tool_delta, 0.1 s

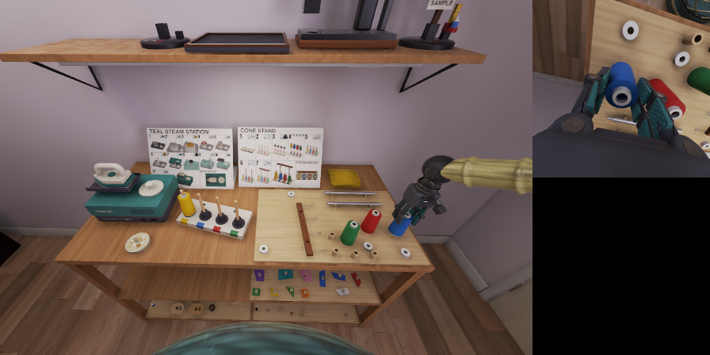R 526 624 483, -1 100 -1, -100 -1 7, 44. Base. Camera 742, 0 66 75, 100 0 0

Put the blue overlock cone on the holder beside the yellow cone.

R501509454500500496489 B500500500
